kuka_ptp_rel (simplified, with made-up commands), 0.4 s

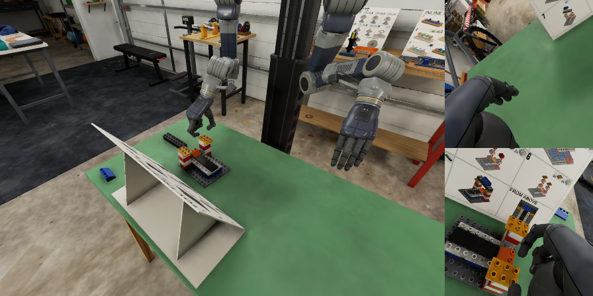R joints -16 0 -15 105 -21 -77 45, 419 -61 111, -2 10 -100, 98 -21 -4, 23, tips 16 20 106, 22 72 108, 6 44 68, -10 40 60, -22 40 54. L joints 24 -13 31 125 33 -86 -41, 289 371 165, 0 0 -100, -99 -11 0, 96, tips 15 12 123, 21 -106 124, 4 -106 125, -13 -107 122, -28 -104 102. Torso joints 661. Base. Camera 855 416 563, -58 -51 -63, -65 76 -2

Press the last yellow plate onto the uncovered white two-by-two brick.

R: PTP_REL {A1 -0.06, A2 0.08, A3 -0.05, A4 0.02, A5 -0.03, A6 -0.13, A7 0.07}
R: SET_index({index_x -1.6, index_y -0.6, index_z -0.2})
R: SET_middle({middle_x 0.0, middle_y -0.6, middle_z 3.0})
R: SET_ring({ring_x 0.1, ring_y 0.5, ring_z 3.9})
R: SET_little({little_x -0.6, little_y 0.8, little_z 3.8})
